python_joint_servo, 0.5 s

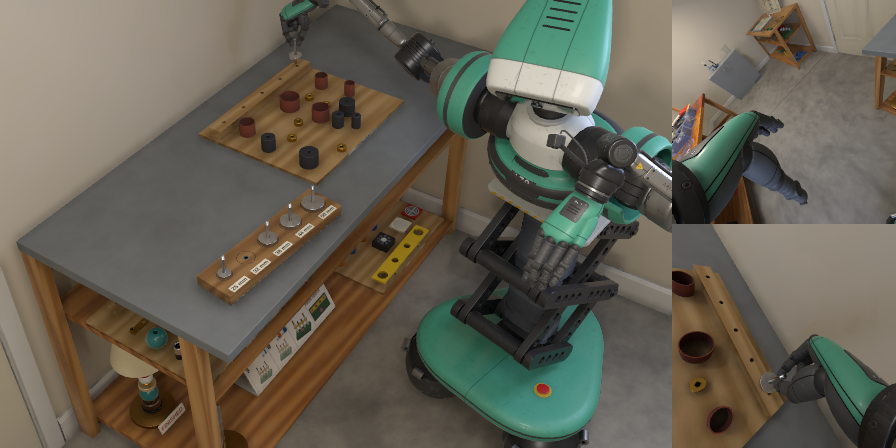R joints -39 57 111 56 63 -86 -34, 71 -849 133, -1 0 -100, 70 -71 -1, 0, tips 15 37 124, 16 55 125, 6 44 64, -10 42 56, -22 42 51. L joints 129 74 -69 125 91 -98 50, 441 249 308, 0 0 -100, -100 0 0, 96, tips 15 12 123, 21 -106 124, 4 -106 125, -13 -107 122, -28 -104 102. Torso joints 133. Base. Camera 1440 750 1337, -52 -54 -67, -73 69 1
right.servo_j([-0.680, 0.989, 1.934, 0.979, 1.095, -1.493, -0.589])
right.gripper.move(0.000)
right.move_thumb(0.015, 0.037, 0.124)
right.move_index(0.016, 0.055, 0.125)
right.move_middle(0.006, 0.044, 0.064)
right.move_ring(-0.010, 0.042, 0.056)
right.move_little(-0.022, 0.042, 0.051)
left.servo_j([2.249, 1.300, -1.199, 2.187, 1.594, -1.717, 0.877])
left.gripper.move(0.096)
left.move_thumb(0.015, 0.012, 0.123)
left.move_index(0.021, -0.106, 0.124)
left.move_middle(0.004, -0.106, 0.125)
left.move_ring(-0.013, -0.107, 0.122)
left.move_little(-0.028, -0.104, 0.102)
torso.move(0.133)
base.move(0.000, 0.000, 0.000)

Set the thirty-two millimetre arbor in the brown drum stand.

right.servo_j([-0.628, 0.926, 1.860, 1.157, 1.097, -1.515, -0.478])
right.move_thumb(0.016, 0.048, 0.121)
right.move_index(0.018, 0.045, 0.122)
right.move_middle(0.006, 0.045, 0.063)
left.servo_j([2.249, 1.301, -1.199, 2.187, 1.594, -1.716, 0.876])
